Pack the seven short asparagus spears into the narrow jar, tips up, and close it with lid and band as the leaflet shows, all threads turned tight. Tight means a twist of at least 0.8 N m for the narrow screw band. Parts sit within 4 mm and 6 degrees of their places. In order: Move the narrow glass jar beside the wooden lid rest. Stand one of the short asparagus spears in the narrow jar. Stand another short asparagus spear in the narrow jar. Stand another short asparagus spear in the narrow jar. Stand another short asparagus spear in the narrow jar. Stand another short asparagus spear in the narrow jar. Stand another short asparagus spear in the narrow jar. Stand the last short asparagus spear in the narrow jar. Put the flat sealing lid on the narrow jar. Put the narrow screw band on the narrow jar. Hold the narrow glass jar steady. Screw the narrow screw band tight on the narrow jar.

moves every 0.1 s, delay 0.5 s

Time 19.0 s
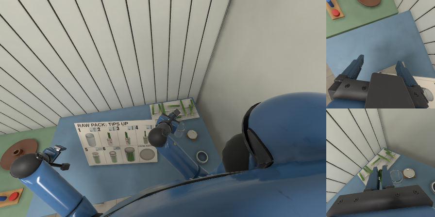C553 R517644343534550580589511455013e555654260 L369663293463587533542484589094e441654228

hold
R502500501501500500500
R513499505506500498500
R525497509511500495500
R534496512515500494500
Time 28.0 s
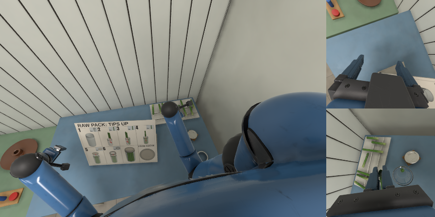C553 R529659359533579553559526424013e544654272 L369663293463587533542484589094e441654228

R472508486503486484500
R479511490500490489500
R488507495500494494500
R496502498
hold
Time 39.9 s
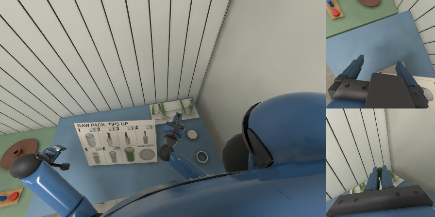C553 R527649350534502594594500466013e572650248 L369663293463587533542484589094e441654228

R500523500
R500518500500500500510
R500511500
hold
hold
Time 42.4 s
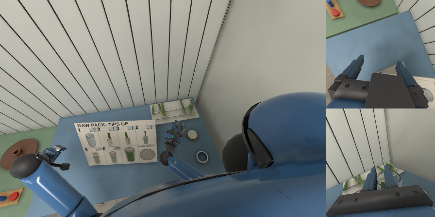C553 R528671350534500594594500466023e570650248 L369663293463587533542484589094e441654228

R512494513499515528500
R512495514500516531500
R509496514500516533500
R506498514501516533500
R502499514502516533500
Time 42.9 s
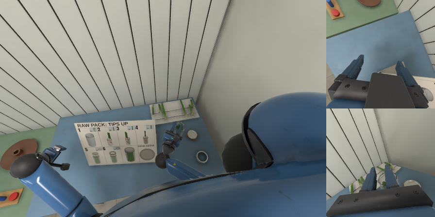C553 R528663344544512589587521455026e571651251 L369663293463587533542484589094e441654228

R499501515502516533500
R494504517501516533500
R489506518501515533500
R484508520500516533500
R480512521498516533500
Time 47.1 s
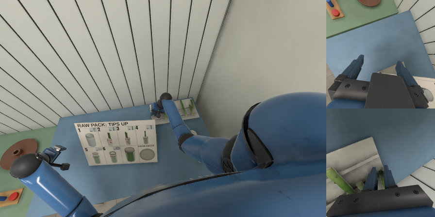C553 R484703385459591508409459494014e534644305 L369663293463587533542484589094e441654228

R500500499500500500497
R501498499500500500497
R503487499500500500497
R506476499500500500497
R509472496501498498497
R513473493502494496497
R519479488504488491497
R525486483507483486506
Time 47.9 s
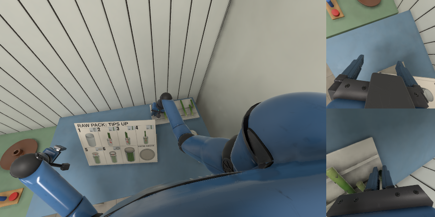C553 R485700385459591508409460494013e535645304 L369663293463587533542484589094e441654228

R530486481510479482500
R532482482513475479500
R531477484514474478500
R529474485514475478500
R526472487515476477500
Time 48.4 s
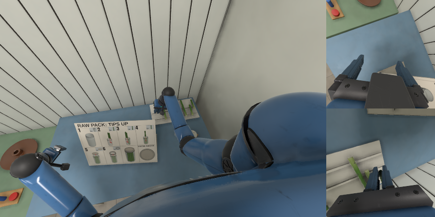C553 R492688380468594508407470480013e536646302 L369663293463587533542484589094e441654228

R523469489515476476500
R519467489514476476500
R517466488513476476500
R514466487512476475500
R511467487510477473500
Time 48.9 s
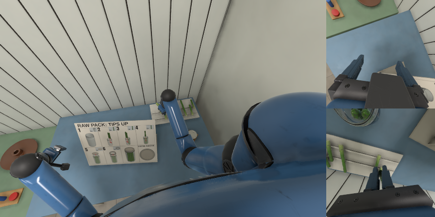C553 R509676371499597525424515437013e538651290 L369663293463587533542484589094e441654228

R508469486509477472500
R504471485507477472500
R501474483505478472500
R498478482504479472500
R495483482502479471500
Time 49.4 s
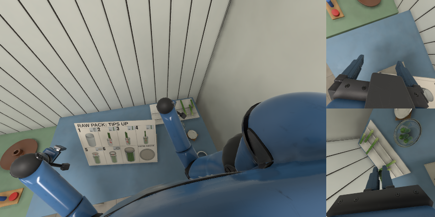C553 R518658364522581554475558422013e540653277 L369663293463587533542484589094e441654228

R493488482500479470500
R490495481498480470500
R487500480497480471500
R486506480496481472500
R487510481495483473500
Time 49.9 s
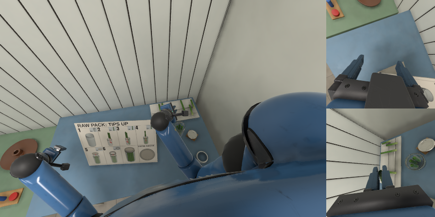C553 R519643355533559574542561432013e546655267 L369663293463587533542484589094e441654228

R490510484495487478500
R493509488496491485500
R496505494498495492500
hold
hold
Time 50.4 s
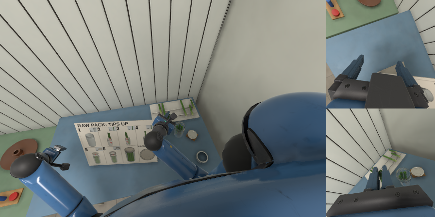C553 R513643344532544584588520456013e555654261 L369663293463587533542484589094e441654228

R513499505504501499500
R526498509509501497500
R533498511512500496500
R534499512512500496500
R525505508509500497500
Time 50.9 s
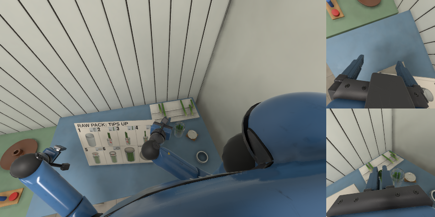C553 R510646340530542585594499467013e559654260 L369663293463587533542484589094e441654228

R515513505506500498500
R506521502503500499500
R501526501
R500529500
R500529500
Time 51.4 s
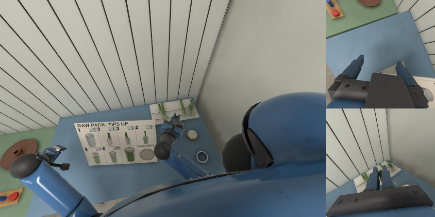C553 R524645345533525591594500466013e569651252 L368663293463587533542484589094e441654228

R500529499
R500527499
R500522500
R500517500500500500510
R500509500
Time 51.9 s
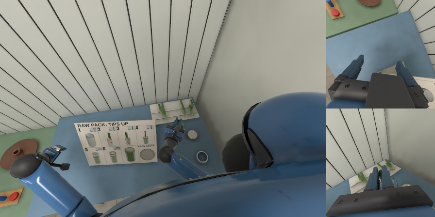C553 R527659346533521592594500466013e574649247 L369663293463587533542484589094e441654228

R500503500
hold
hold
hold
R496492489
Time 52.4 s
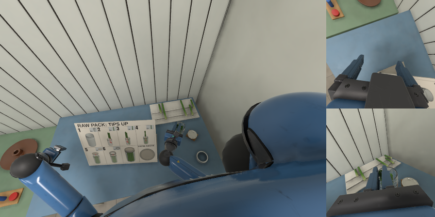C553 R527671346533521592594500466020e574649248 L369663293463587533542484589094e441654228

R493485479500500501496
R495483482500503506500
R500484490499507511500
R505487501499513518500
R508489511500517525500
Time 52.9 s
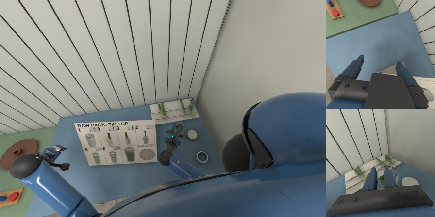C553 R527671345533521592594500466023e573649248 L369663293463587533542484589094e441654228

R509492517501519529500
R509495519501520531500
R506498521502520533500
R503501524502520532500
R499504528502520532500
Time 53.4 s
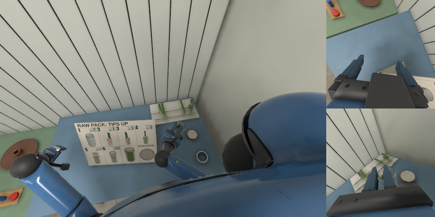C553 R527663340540530586586520453019e574650251 L369663293463587533542484589094e441654228

R494508533502520532500
R489514538501520532500
R485518542500520532500
R481522546498521531500
R477525548496521530500
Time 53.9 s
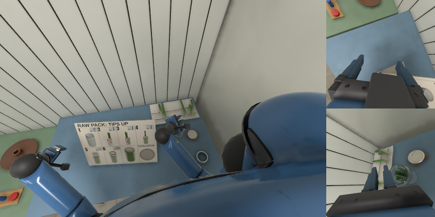C553 R530662355544558569529564429019e555654258 L369663293463587533542484589094e441654228

R474527548494521528500
R471529547492521527500
R468529544490523525500
R467529540488525524500
R467525535488526521500
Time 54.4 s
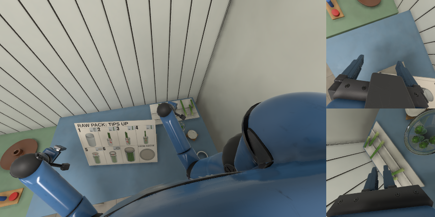C553 R522672376529579555466562429019e542654275 L369663293463587533542484589094e441654228

R469520528489526517500
R476514520491523513500
R483508512493517509500
R490504505497509504500
hold
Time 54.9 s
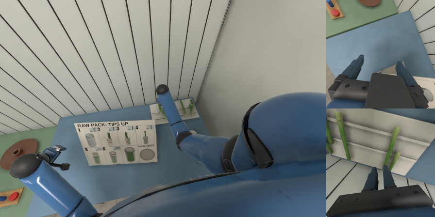C553 R504689403504596528412517455019e530639312 L369663293463587533542484589094e441654228

R499500499500500500500
hold
hold
R498510501
R497518503501500501500
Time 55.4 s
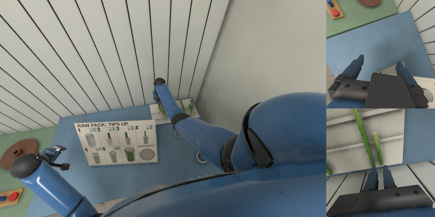C553 R496693409497598518402500480019e526629324 L369663293463587533542484589094e441654228

R498518503
R499515503
R499510502
R500507501
R500507501
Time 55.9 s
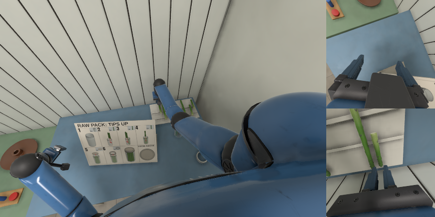C553 R495696410496598518402500480019e525628325 L369663293463587533542484589094e441654228

R500506501
R500503501
hold
R500500500
R500500499500500500491
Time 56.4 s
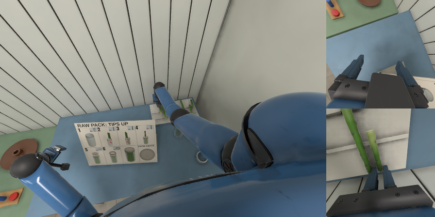C553 R495703411496598518402500480019e524625328 L369663293463587533542484589094e441654228

hold
hold
hold
hold
R500500500500500500496
hold
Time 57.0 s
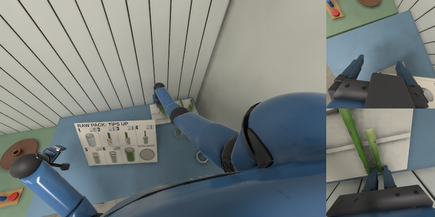C553 R495705411496598518402500480019e524624329 L369663293463587533542484589094e441654228

hold
R500486499
R501473497
R502469493501501499500
R504469490502504497500
R508475487504507495500
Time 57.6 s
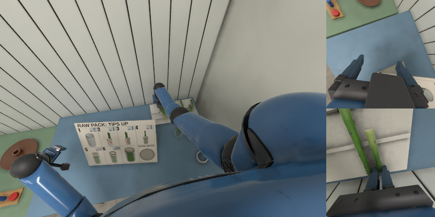C553 R495705411496598518402500480013e524624329 L369663293463587533542484589094e441654228

R513480486507509494500
R522478484512512494500
R531472481516515494500
R538467476519517494500
R540463472520517494500
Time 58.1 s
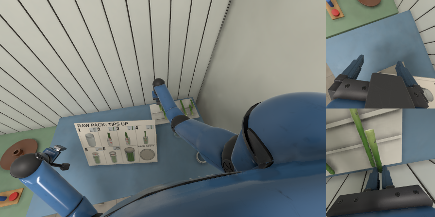C553 R496690408499598522401503484013e526631322 L369663293463587533542484589094e441654228

R537463468520516495500
R533464465519515496500
R527465460519513497500
R521467456518511498500
R512473452515509500500
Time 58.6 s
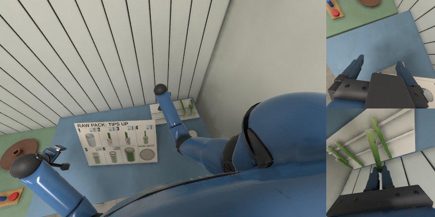C553 R511675397518587545402513513013e531645303 L369663293463587533542484589094e441654228

R503480450513506501500
R493491451509502501500
R485500456505499502500
R483506467503498502500
R486508478501498501500
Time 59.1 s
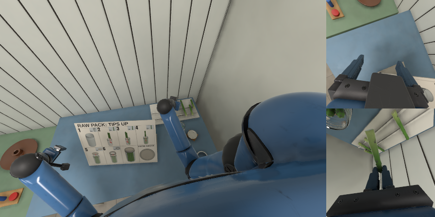C553 R526656375535566566409508540013e541654277 L369663293463587533542484589094e441654228

R492505489
R497502497499499500500
hold
hold
R504497498508500497500
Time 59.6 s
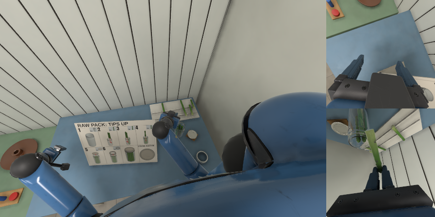C553 R520654351533558574409500541013e554654260 L369663293463587533542484589094e441654228

R508494496517500493500
R511492494521500491500
R512490494523500490500
R511490493524500489500
R510490493524500489500
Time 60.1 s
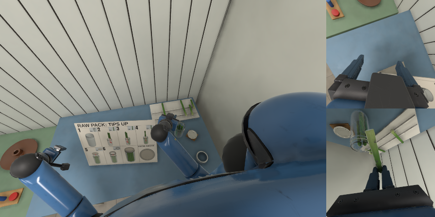C553 R519654350533557575408500540013e554654259 L369663293463587533542484589094e441654228

R510490492524500489500
R510490491524500490500
R509493492521500491500
R507498493518500492500
R505510495512500495500
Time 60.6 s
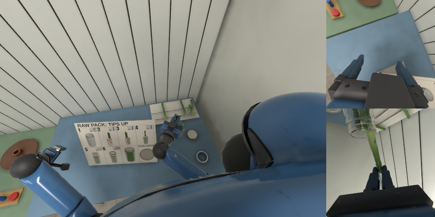C553 R525650347540515591408500540013e568652252 L369663293463587533542484589094e441654228

R503521497505500498500
R501527499502501499500
R500529500
R500529500
R500528500
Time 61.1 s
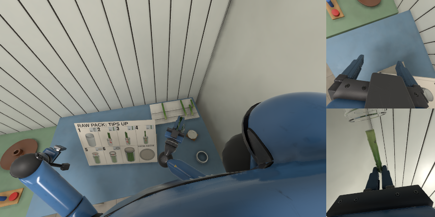C553 R530648342538471588408500540013e573649249 L369663293463587533542484589094e441654228

R500523500
R500517501499500500510
R500509500
R500503500
hold
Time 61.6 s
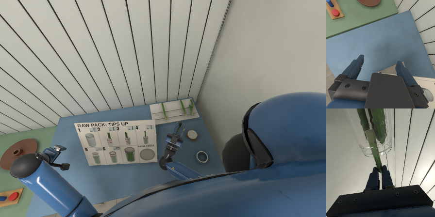C553 R530663342538468587408500540013e570651250 L369663293463587533542484589094e441654228

hold
hold
hold
hold
R496492489
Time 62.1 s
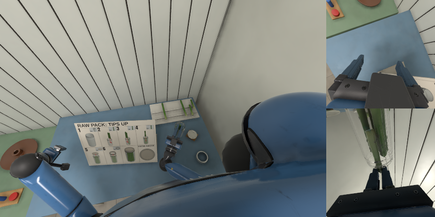C553 R530669342538469587408500540013e568652252 L369663293463587533542484589094e441654228

R492485480500500501496
R495483483498502502500
R502484491495506504500
R512486504490511509500
R521489515486515514500
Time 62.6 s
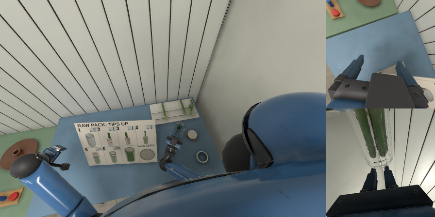C553 R530669342538469587409500540023e568652252 L369663293463587533542484589094e441654228

R526492523481517517500
R527495528476517520500
R521501532472513521500
R514508538470507521500
R506515546469501518500
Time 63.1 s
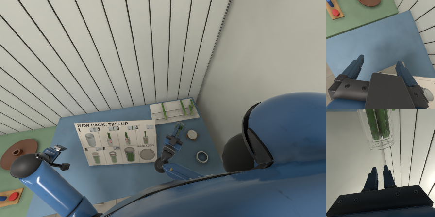C553 R532660338551484584414496551019e572651254 L369663293463587533542484589094e441654228

R501520553468495515500
R499523556469490512500
R501524556471486509500
R504525555472483508500
R508525552473482508500
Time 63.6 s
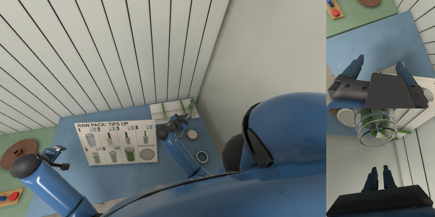C553 R543661356564545562430500572019e556654256 L369663293463587533542484589094e441654228

R512525547474480509500
R515525543474479511500
R518523535477479512500
R520521526481479514500
R520519519485481514500
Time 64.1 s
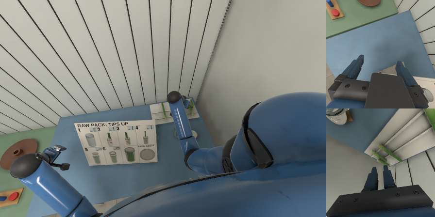C553 R544675386541584536414521547019e541651288 L369663293463587533542484589094e441654228

R518515513490484513500
R513510506495489510500
R507504502
hold
R500500500500500500500
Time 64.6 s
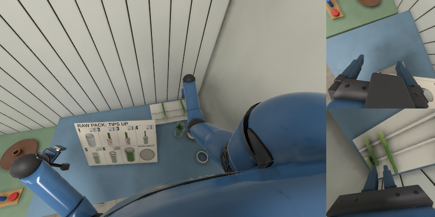C554 R553688406512599506401512501019e546636320 L369663293463587533542484589094e441654228

hold
hold
R500510499
R500519498500499500500
R500518499
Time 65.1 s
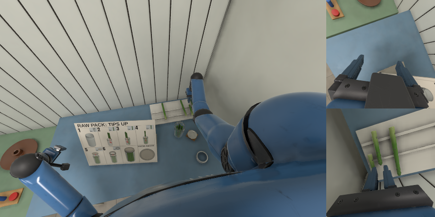C553 R558692409500600500401500488019e552628329 L369663293463587533542484589094e441654228

R500514500
R500510500
R500508500
R500507500
R500506499
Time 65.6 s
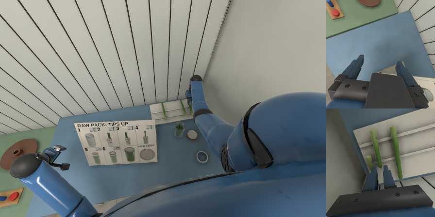C553 R558697408500600499401500487019e552627330 L369663293463587533542484589094e441654228

R500503500
R500501500
hold
R500500499500500500491
hold
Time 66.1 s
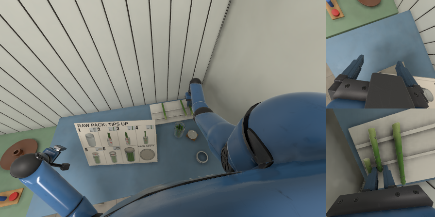C553 R558703408500600499401500487019e552626331 L369663293463587533542484589094e441654228

hold
hold
hold
hold
R500499500500500500496
hold
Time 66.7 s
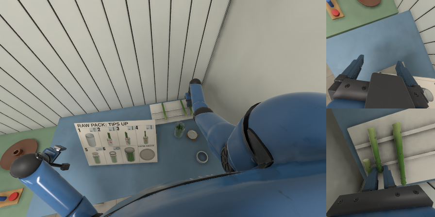C553 R558703408500600499401500487019e552626331 L369663293463587533542484589094e441654228

hold
R500487500
R500474500
R497469499500500499500
R493471497501502497500
R485474493504505494500
R477476489508508492500
R471473485513512492500
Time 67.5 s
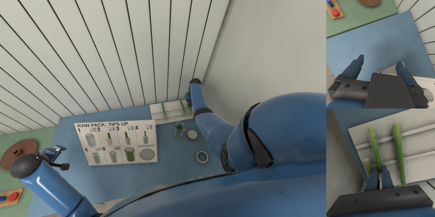C553 R558701408500600500401500487013e552627330 L369663293463587533542484589094e441654228

R468468480518514493500
R469465475521514495500
R471463472523513497500
R473464468523512500500
R475466464523510502500
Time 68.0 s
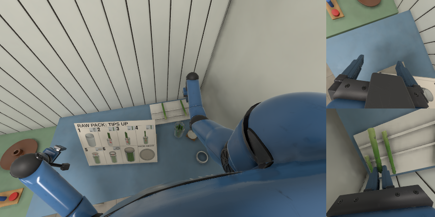C553 R551685405508599507401508494013e547634322 L369663293463587533542484589094e441654228

R478468461522508503500
R479471458520505503500
R481476453518503502500
R482482451516501501500
R484491451513498499500
